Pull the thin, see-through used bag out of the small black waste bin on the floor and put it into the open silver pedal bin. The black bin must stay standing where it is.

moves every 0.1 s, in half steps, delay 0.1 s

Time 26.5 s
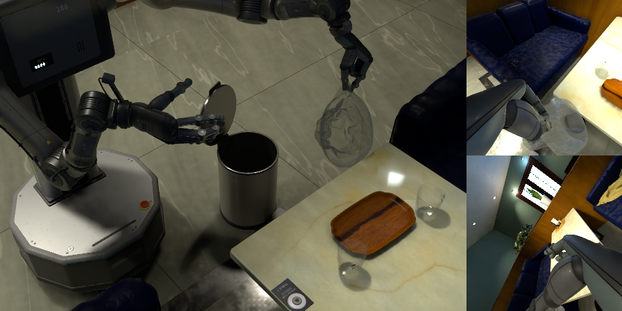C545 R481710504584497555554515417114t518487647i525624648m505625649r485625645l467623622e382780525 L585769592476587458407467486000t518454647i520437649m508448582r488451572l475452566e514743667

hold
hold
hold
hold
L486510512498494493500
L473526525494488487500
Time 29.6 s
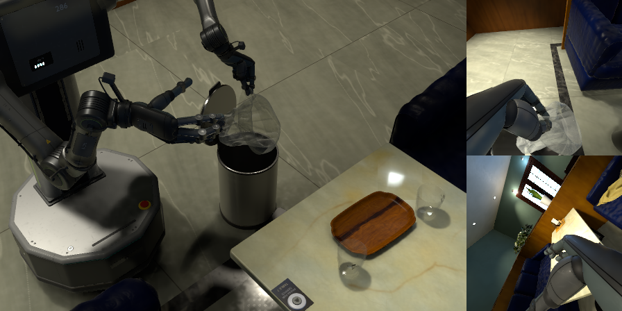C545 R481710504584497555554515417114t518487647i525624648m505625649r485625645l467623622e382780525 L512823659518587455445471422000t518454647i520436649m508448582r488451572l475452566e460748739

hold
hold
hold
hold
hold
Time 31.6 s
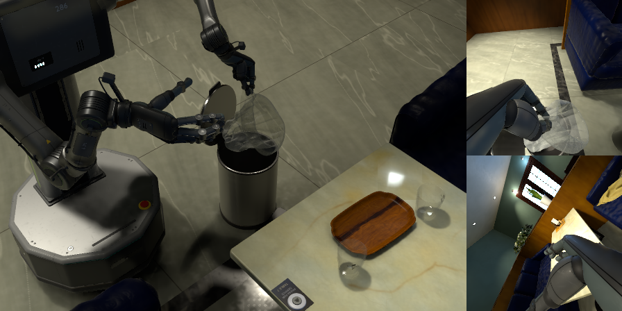C545 R481710504584497555554515417114t518487647i525624648m505625649r485625645l467623622e382780525 L512823659518588455445471422000t518454647i520436649m508448582r488451572l475452566e460748739

hold
hold
hold
hold
hold
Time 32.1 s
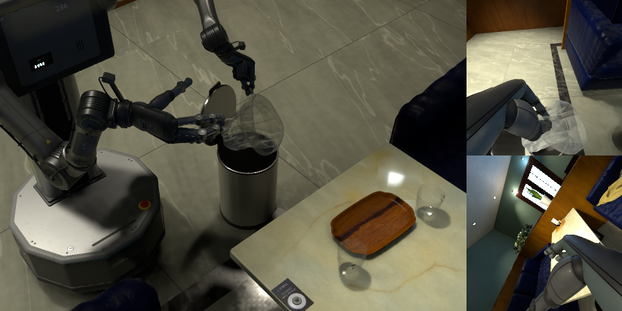C545 R481710504584497555554515417114t518487647i525624648m505625649r485625645l467623622e382780525 L512823659518588455445471422000t518454647i520436649m508448582r488451572l475452566e460748739

hold
hold
hold
hold
hold
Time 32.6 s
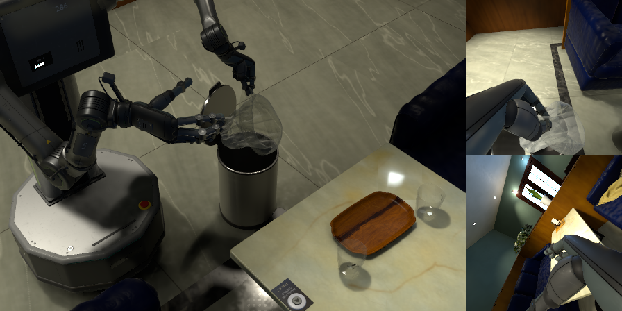C545 R481710504584497555554515417114t518487647i525624648m505625649r485625645l467623622e382780525 L512823659518588455445471422000t518454647i520436649m508448582r488451572l475452566e460748739

hold
hold
hold
hold
hold
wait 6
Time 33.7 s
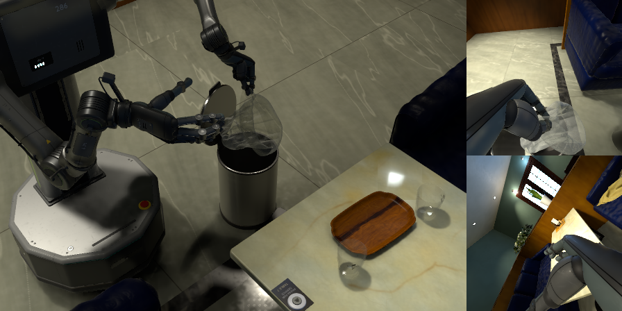C545 R481710504584497555554515417114t518487647i525624648m505625649r485625645l467623622e382780525 L512823659518588455445471422000t518454647i520436649m508448582r488451572l475452566e460748739

hold
hold
hold
hold
hold
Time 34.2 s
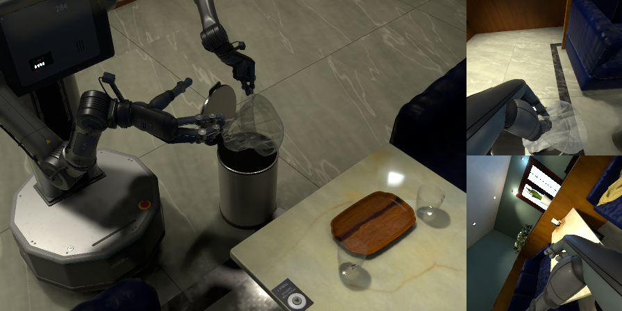C545 R481710504584497555554515417114t518487647i525624648m505625649r485625645l467623622e382780525 L512823659518588455445471422000t518454647i520436649m508448582r488451572l475452566e460748739

hold
hold
hold
hold
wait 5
L505520504499496504500
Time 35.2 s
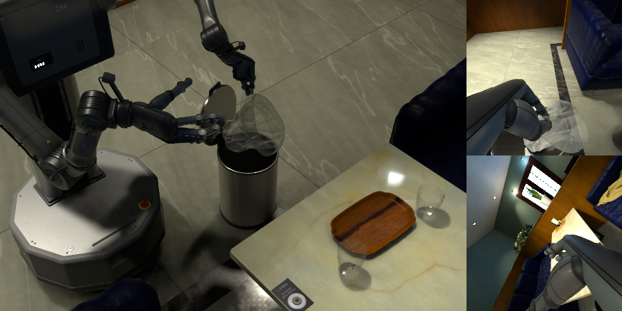C545 R481710504584497555554515417114t518487647i525624648m505625649r485625645l467623622e382780525 L512823659518588455445471422000t518454647i520436649m508448582r488451572l475452566e460748739

L510544508500492506500
L514570509503488511500
L513580506504488514500
L507586504503486516500
L501588503503486518500
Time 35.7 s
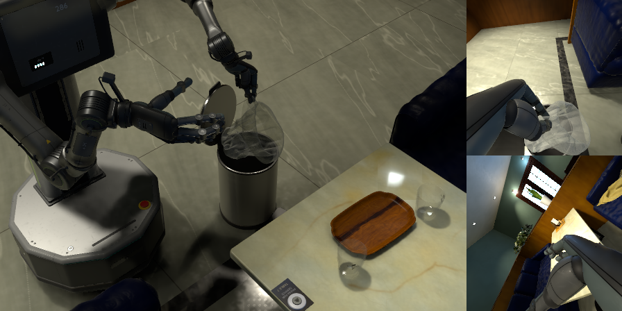C545 R481710504584497555554515417114t518487647i525624648m505625649r485625645l467623622e382780525 L514837660514589457453468418000t518454647i520436649m508448582r488451572l475452566e455763734

L495588503504484520500
L491586503508482521500
L486580506510480522500
L485574508510480522500
L482568511510480520500
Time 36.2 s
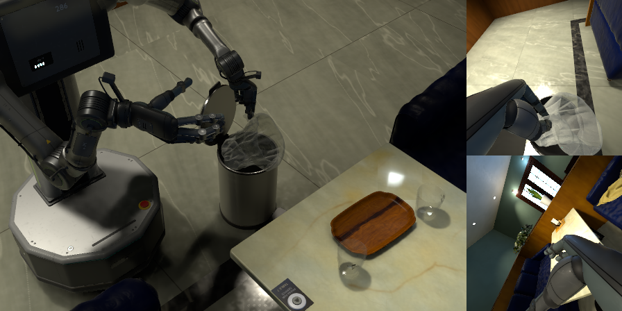C545 R481710504584497554554515417114t518487647i525624648m505625649r485625645l467623622e382780525 L512856662505592462470465411000t518454647i520436649m508448582r488451572l475452566e451779724

L481566513510478520500
L482568511513476519500
L485568508513476517500
L489570501513476517500
L497570497512476514500
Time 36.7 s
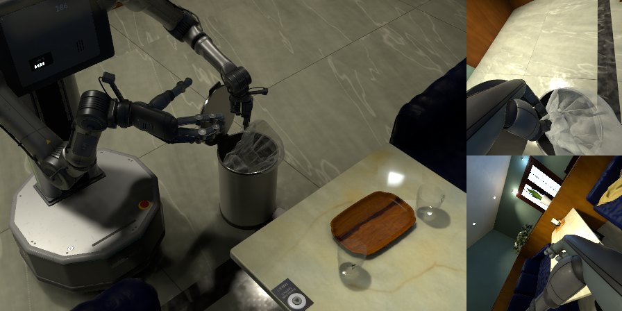C545 R481710504584497554554515417114t518487647i525624648m505625649r485625645l467623622e382780525 L509872664497595470491470405000t518454647i520436649m508448582r488451572l475452566e449790712

L505572491512474514500
L514570488515474513500
L521570481515474513500
L524570478515474511500
L522572478514474509500
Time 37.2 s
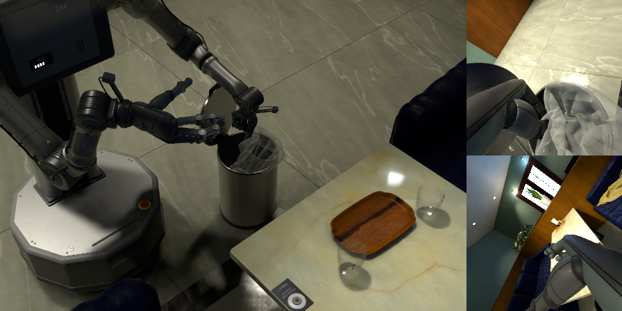C545 R481710504584497554554515417114t518487647i525624648m505625649r485625645l467623622e382780525 L512888662491597478513479403000t518454647i520436649m508448582r488451572l475452566e455799693

L519574479511472506500
L513578485508474502500
L506582489504474499500
L498586493501478496500
L491586495499480491500
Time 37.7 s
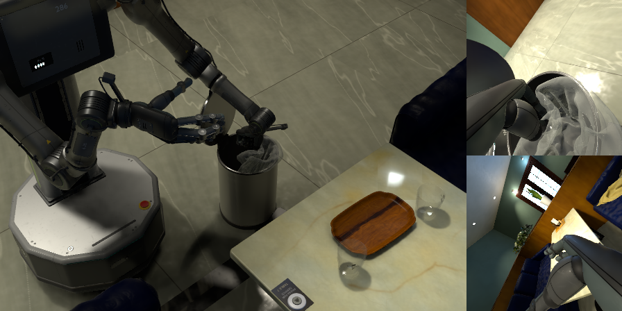C545 R481710504584497554554515417114t518487647i525624648m505625649r485625645l467623622e382780525 L515906658493598480532484407000t518454647i520436649m508448582r488451572l475452566e463802673

L484586499497484489500
L478582503495484488500
L475568505495488488500
L477552505497490489500
L484530503
